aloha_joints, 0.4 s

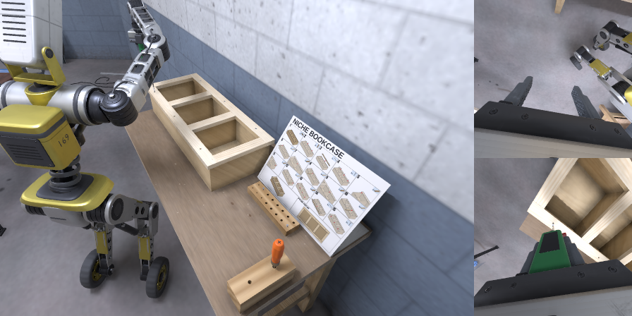R joints 108 11 -88 48 99 -106 39, 560 -99 336, 0 0 -100, 0 -100 0, 42. L joints 104 74 -87 122 105 -103 -5, 334 300 253, -5 -1 -100, -82 -57 5, 78. Torso joints 359. Base. Camera -622 -686 810, 74 10 -66, 14 -99 1
[1.811, 1.293, -1.513, 2.132, 1.831, -1.806, -0.090, 0.71, 1.880, 0.186, -1.531, 0.841, 1.733, -1.843, 0.681, 0.38, 0.359, 0.000, 0.000, 0.000]

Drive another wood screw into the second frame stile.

[1.811, 1.294, -1.513, 2.133, 1.831, -1.806, -0.090, 0.71, 1.877, 0.187, -1.530, 0.843, 1.731, -1.841, 0.682, 0.29, 0.359, 0.000, 0.000, 0.000]
